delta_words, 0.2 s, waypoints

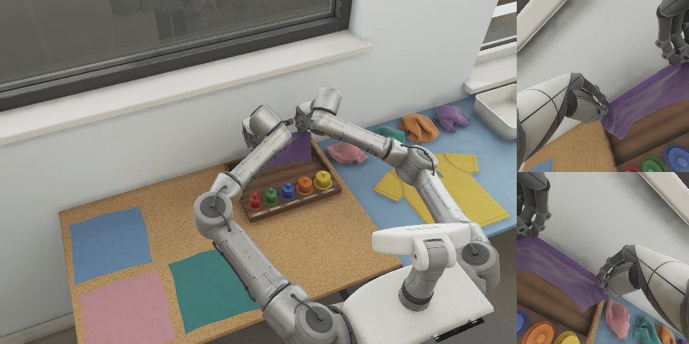R 143 1130 1255, 0 100 0, -37 0 93, 0, tips 20 59 129, 25 69 135, 6 59 134, -11 62 132. L -21 1131 1190, 0 100 0, 37 0 -93, 0, tips 20 -59 130, 25 -71 136, 6 -56 132, -11 -61 131. Base. Camera 1338, -1 73 68, 100 2 0

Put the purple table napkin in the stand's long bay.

R left 1 tipaway 0t500511494i498486495m500495498r500500500 L left 1 tipaway 0t501486492i497518494m500500500r500500500 B500491500
